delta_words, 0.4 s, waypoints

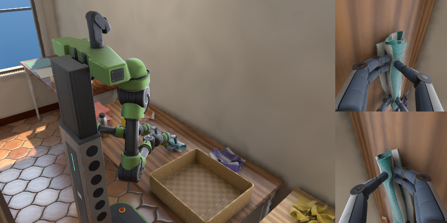R 55 1080 1506, 54 71 46, -54 71 -46, 11, tips 0 -15 145, 12 13 146, -12 13 146. L -76 1080 1609, 53 71 46, 53 -71 46, 9, tips 0 15 145, 12 -12 146, -12 -12 146. Base. Camera 1920, 0 48 88, 100 -1 0

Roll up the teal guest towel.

R left 4 near 2 tipnear 8 tipleft 10 open 4t500498500i500502501m500503501 L left 3 near 3 tipnear 9 tipleft 10 open 6t500502500i500496501m500496500 B500500500
